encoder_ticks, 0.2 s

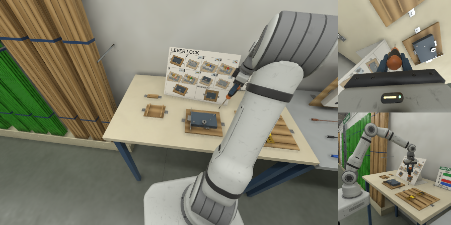R joints 36 22 96 10 61 91, 512 -290 1041, 11 11 -99, -73 68 0, 34. Torso joints 477. Base. Camera 0 138 1506, 66 -11 -75, -16 -99 0
2463,2303,3136,2166,2744,3088,34,477,0,0,2048

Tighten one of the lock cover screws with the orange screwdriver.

2462,2305,3137,2165,2740,3090,31,476,0,0,2048
